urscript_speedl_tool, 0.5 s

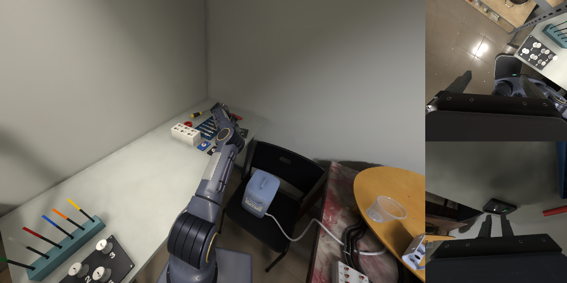R 173 579 782, 64 74 20, -29 0 96, 20. L -439 241 -254, 0 100 0, 17 0 99, 110. Base. Head -80 41. Camera 1487, 0 66 75, 100 0 0

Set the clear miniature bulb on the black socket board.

speedl(in_tool([-0.005, 0.003, 0.075, 0.00, 0.00, 0.00]), a=5) # right
rq_move(209) # right
speedl(in_tool([0.000, 0.000, 0.000, 0.00, 0.00, 0.00]), a=5) # left
rq_move(0) # left
set_base([0.000, 0.000, 0.000])
set_head([0.00, 0.00])
